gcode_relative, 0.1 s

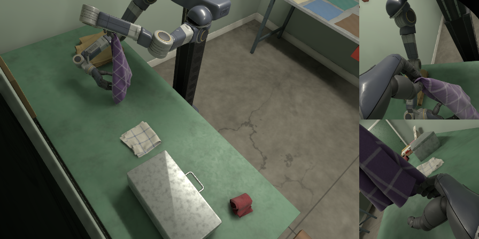R 458 -27 914, -80 54 -26, 56 83 0, 56, tips 15 11 125, 21 83 126, 4 83 126, -12 83 122, -28 86 109. L 450 10 1238, -11 -8 -99, 82 56 -14, 0, tips 12 -48 121, 20 -55 125, 4 -56 125, -13 -50 122, -27 -53 109. Base. Camera 946 981 2041, -44 -40 -80, -76 64 10

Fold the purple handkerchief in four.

T1 G91 G1 X1.1 Y1.1 Z-0.1 A0.0 B0.0 C0.0 S57.8
